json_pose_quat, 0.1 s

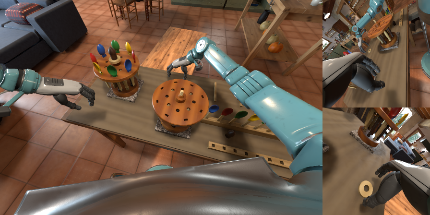R 645 -168 66, 0 0 -100, 47 88 0, 79, tips 15 0 124, 22 94 125, 4 94 125. L 407 249 195, 0 0 -100, -39 92 0, 28, tips 15 -25 125, 22 -68 126, 4 -68 125. Base. Camera 143 -9 549, 52 -7 -85, -13 -99 0
{"right": {"position": [0.645, -0.168, 0.066], "rotation": [0.001, 0.240, 0.971, 0.002], "gripper": 0.079, "thumb": [0.015, 0.000, 0.124], "index": [0.022, 0.094, 0.125], "middle": [0.004, 0.094, 0.125]}, "left": {"position": [0.407, 0.249, 0.195], "rotation": [0.000, -0.199, 0.980, -0.001], "gripper": 0.028, "thumb": [0.015, -0.025, 0.125], "index": [0.022, -0.068, 0.126], "middle": [0.004, -0.068, 0.125]}, "base": [0.000, 0.000, 0.000]}

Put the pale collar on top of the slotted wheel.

{"right": {"position": [0.644, -0.168, 0.056], "gripper": 0.071, "thumb": [0.015, 0.005, 0.124], "index": [0.022, 0.089, 0.125], "middle": [0.004, 0.090, 0.125]}, "left": {"position": [0.407, 0.249, 0.196], "thumb": [0.015, -0.024, 0.125], "index": [0.021, -0.068, 0.126]}}
